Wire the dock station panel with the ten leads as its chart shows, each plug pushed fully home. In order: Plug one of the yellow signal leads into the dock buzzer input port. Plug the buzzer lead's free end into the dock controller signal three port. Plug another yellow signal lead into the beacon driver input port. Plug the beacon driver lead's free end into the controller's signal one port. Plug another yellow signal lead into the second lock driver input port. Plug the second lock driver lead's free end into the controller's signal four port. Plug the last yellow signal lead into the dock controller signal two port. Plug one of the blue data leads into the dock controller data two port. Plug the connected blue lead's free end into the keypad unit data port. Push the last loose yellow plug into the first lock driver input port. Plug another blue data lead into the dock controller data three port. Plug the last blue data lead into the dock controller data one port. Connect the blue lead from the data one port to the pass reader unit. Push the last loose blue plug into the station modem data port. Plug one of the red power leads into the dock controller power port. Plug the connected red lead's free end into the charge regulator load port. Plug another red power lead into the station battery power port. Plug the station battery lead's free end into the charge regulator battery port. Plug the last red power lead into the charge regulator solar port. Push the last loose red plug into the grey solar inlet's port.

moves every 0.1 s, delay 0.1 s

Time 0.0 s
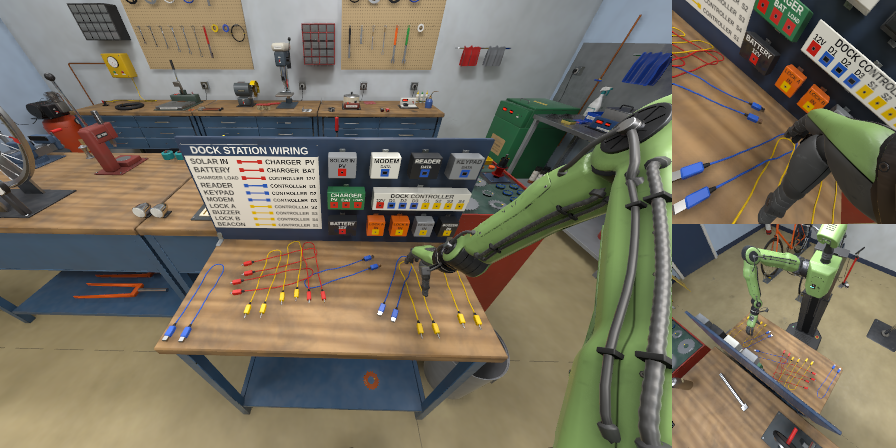C539 R560636355500600500485500599096t515488623i521606624m504606625r487607622e585523306 E492539

hold
Rm500498500
Ri498500500m500481499r500489501
Ri496500500m500456485r500458494
Ri495500500m502445462r502437467
Rm502459456r503450448
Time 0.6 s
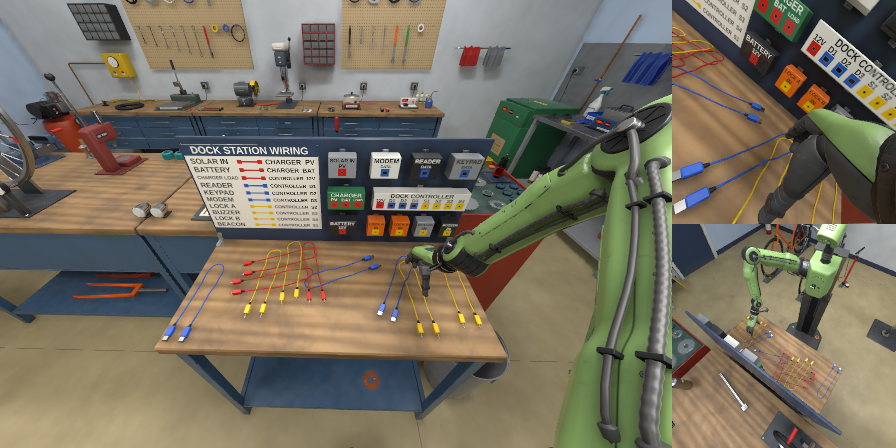C539 R560636355500600500485500599086t515488623i518605624m504572617r487576620e585523306 E492539

Ri498500500m502483469r502478458
Rr501496480
Rm500499494r500499493
Rt500501500i500499500m500500496r500500494
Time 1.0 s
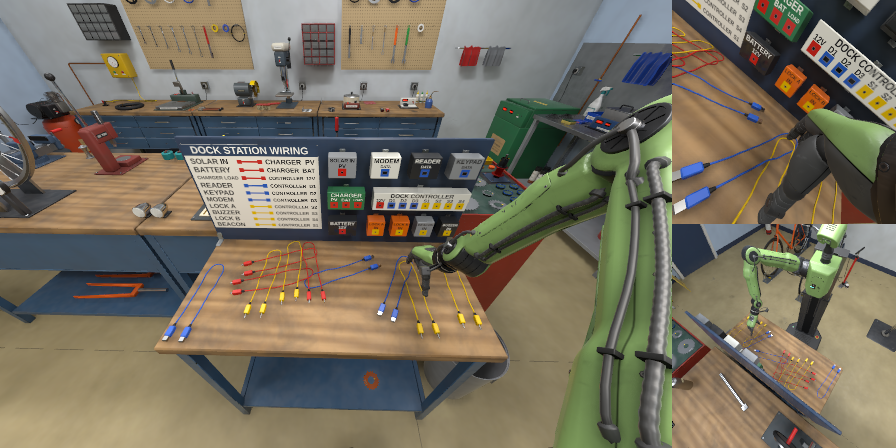C539 R560636355500600500485500599072t515488623i515605624m506544578r490539571e585523306 E492539

R500499495500499501500t500509501i500491501r500501496
R500499488499498502500t500513501i500489501
R499497478498496505500t500515501i500485501
R495496470498494508500t500513500i500486500
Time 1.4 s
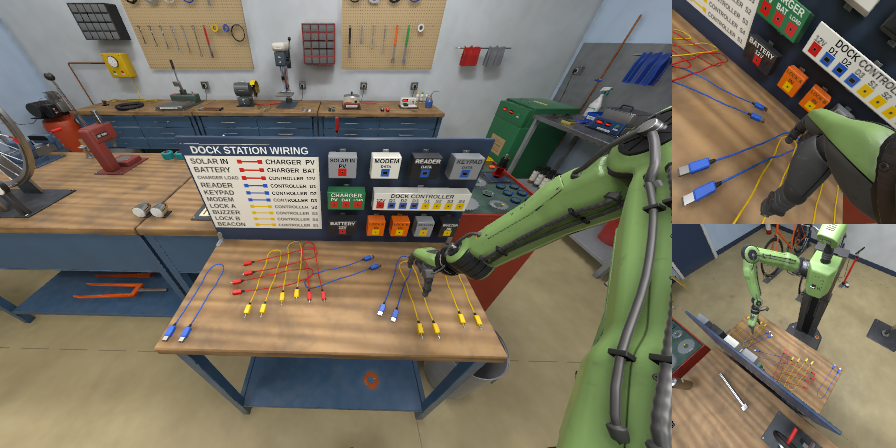C539 R560635351497600499483501599056t515498624i516595625m506544575r490540566e589523303 E492539

R493495472499494508500t500513500i500487500
R494496481500495506500t500514500i500488500
R496497491500496504500t500512500i500488500
R498499498t500510500i500489500
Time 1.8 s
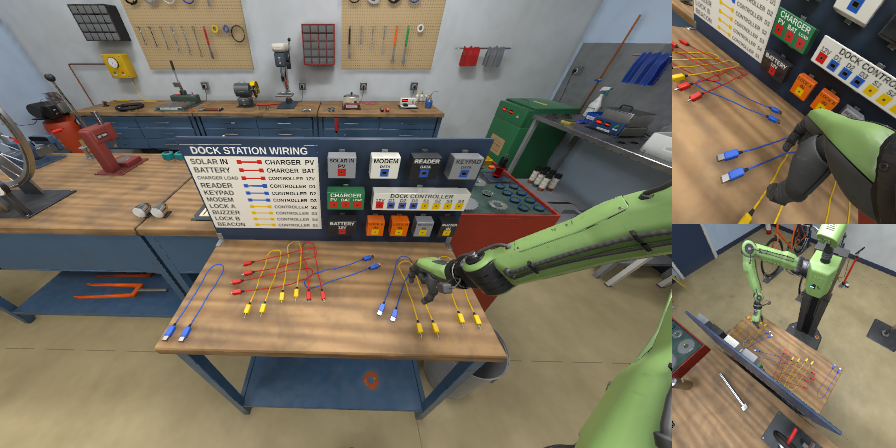C539 R557634342487599498475499597031t515515624i516578625m506544575r490540566e602527293 E492539

R499500500t500508500i500495500
Rt500502500i500496500
Rt500503500i499498500
Rt500505499i500493499m500500499r500500499
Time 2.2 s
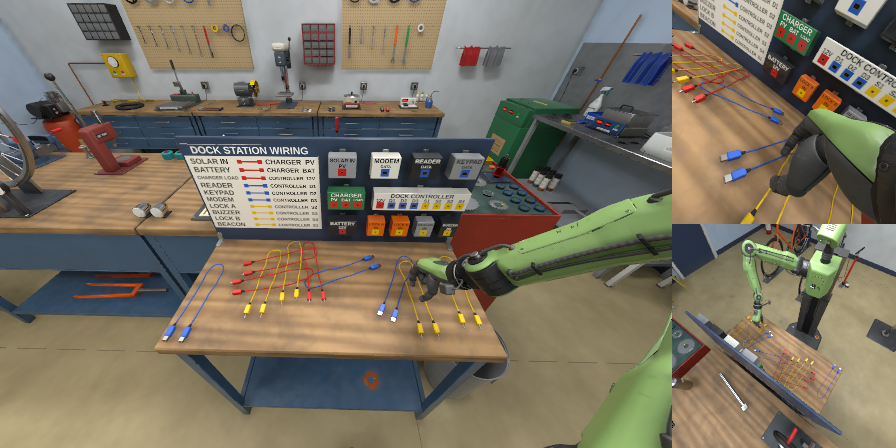C539 R557633341486599497474499597019t515523624i516570625m506544574r490540566e604527291 E492539

Rt500502500i500499500m501500500r500501500 B500500502
Rt501512497i502487497m500500499r500500499 B500500508
Rt500499500i500502500m500500501r500500501 B501500517
Ri499504501 B501500526
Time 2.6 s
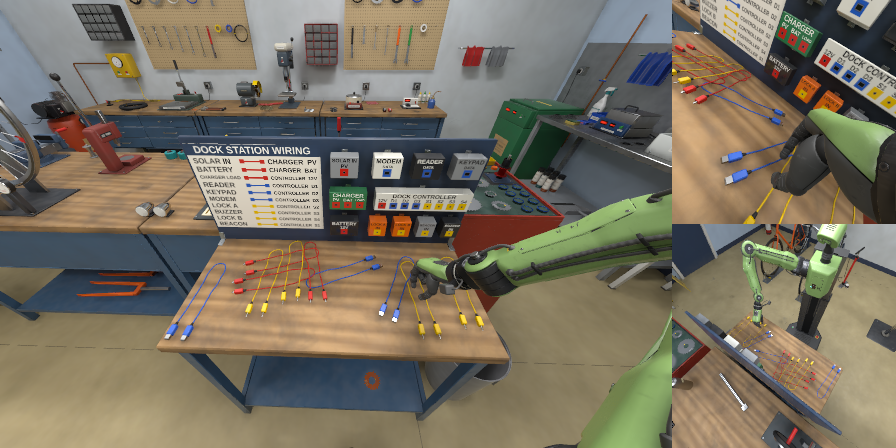C539 R557633341486599497474499597007t516531623i516562624m506544574r490540566e604527291 E492539

B501500534
B501500541
R499499500 B501500547
B502500554
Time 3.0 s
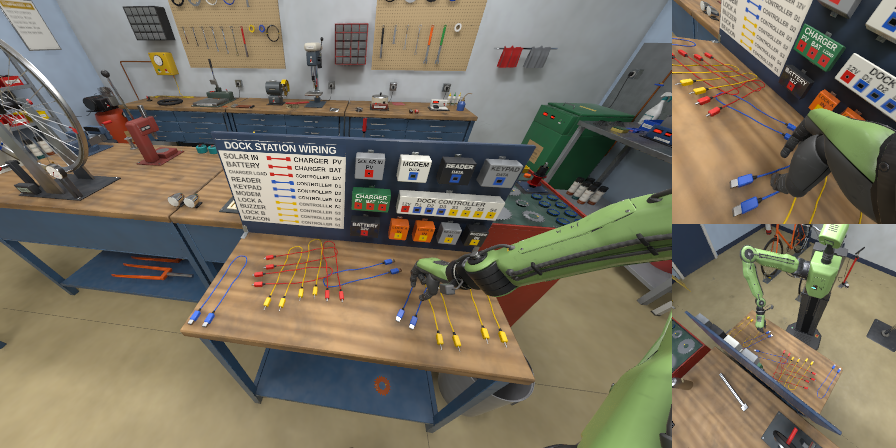C539 R557633341486599497474499597016t515525624i515568626m506544575r490540567e605527289 E492539

B502500561
B502500566
B502500571
R499499500 B502500574
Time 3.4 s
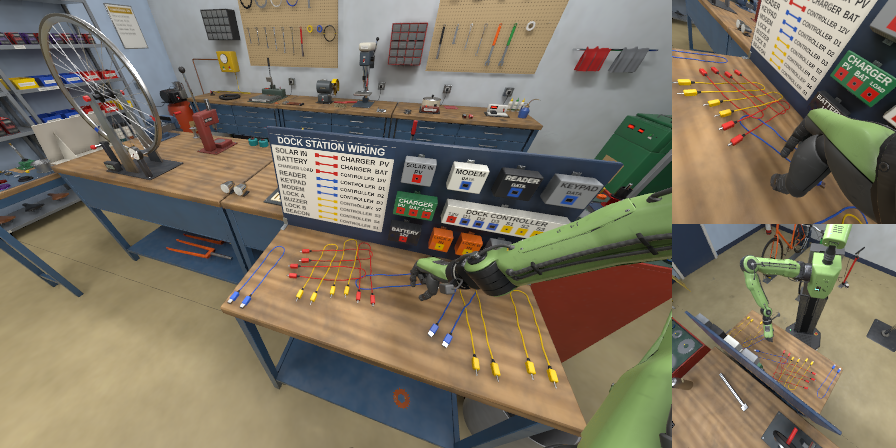C539 R557633341486599497474499597016t515525624i515568626m506544575r490540567e606527288 E492539

B502500578
B503500580
B503500581
B502500582
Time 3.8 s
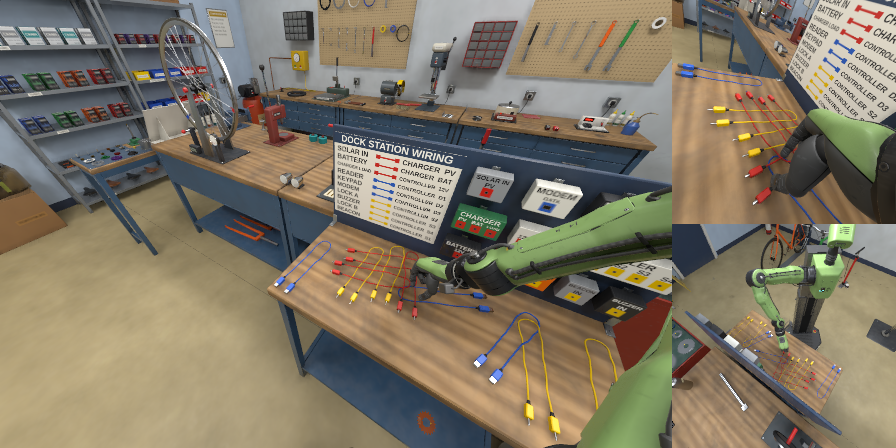C539 R556633341486599497474499597016t515525624i515568626m506544575r490540567e606527288 E492539

B502500581
B503500580
B503500579
B502500576
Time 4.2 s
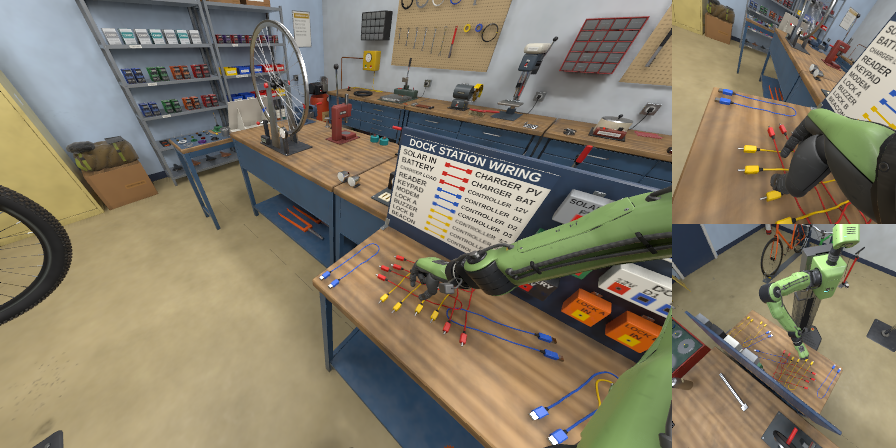C539 R556633341486599497474499597016t515525624i515568626m506544575r490540567e606527288 E492539

B502500572
B502500568
B502500563
B502500557
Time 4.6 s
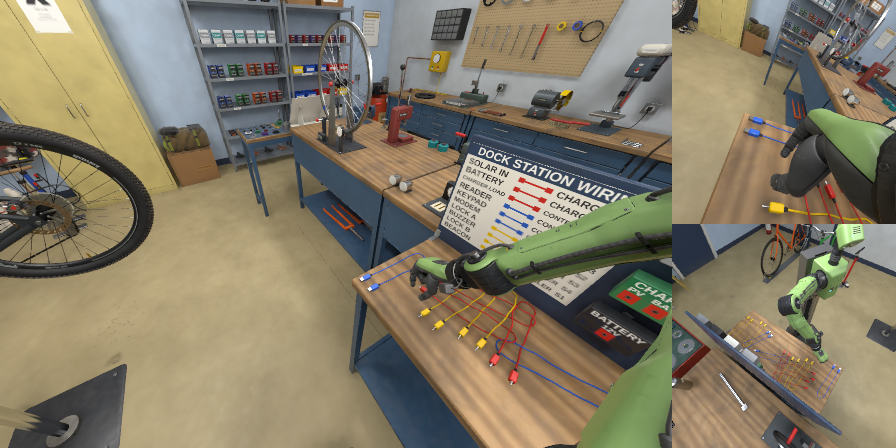C539 R556633341486599497474499597016t515525624i515568626m506544575r490540567e605527289 E492539

B502500550
B501500543
R500500499 B501500536
B501500528
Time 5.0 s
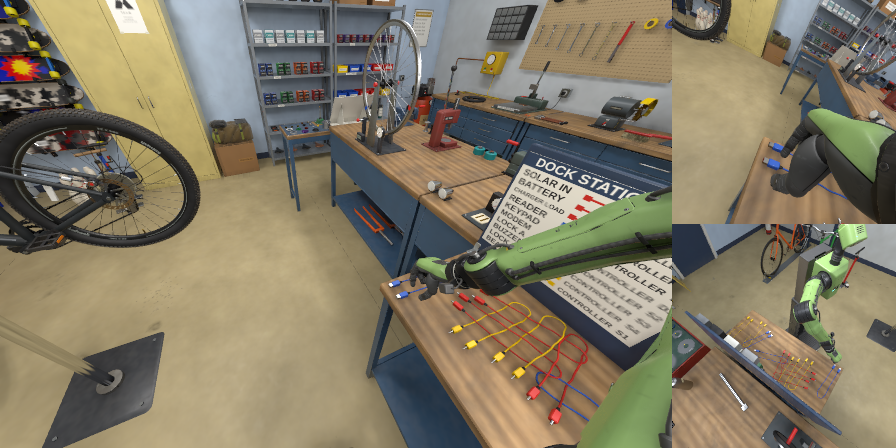C539 R556633341487599497474499597016t515525624i515568626m506544575r490540567e605527290 E492539

B501500519
R501500500 B500500511
hold
R501500499 B495500500
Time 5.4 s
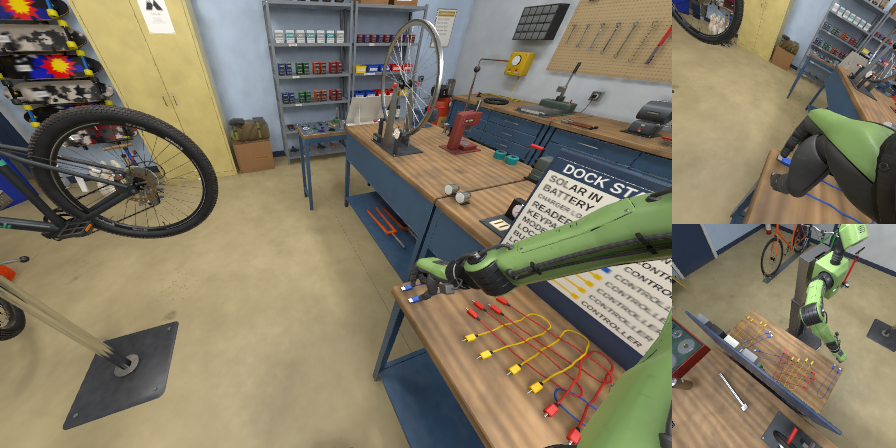C539 R557633341487599497474499597016t515525624i515568626m506544575r490540567e604527291 E492539

B488500498
B480500497
B472500496
B464500495
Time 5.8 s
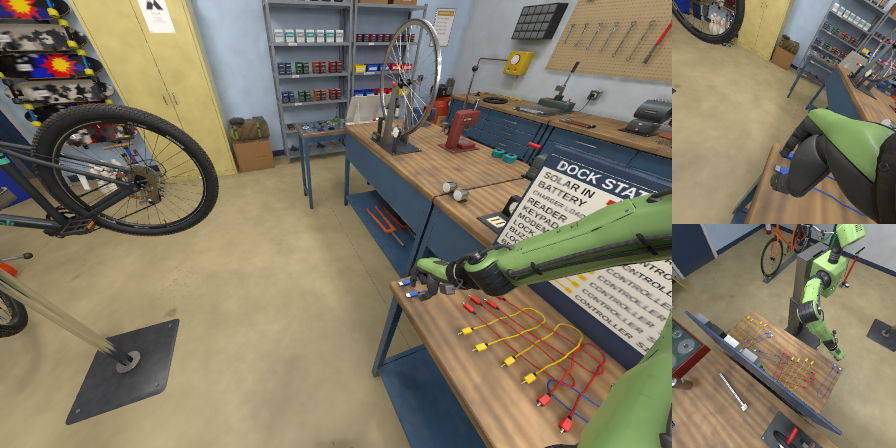C539 R557634341486599497474499597016t515525624i515568626m506544575r490540567e604527292 E492539

B458500494
B452500494
B446501494
B441501493
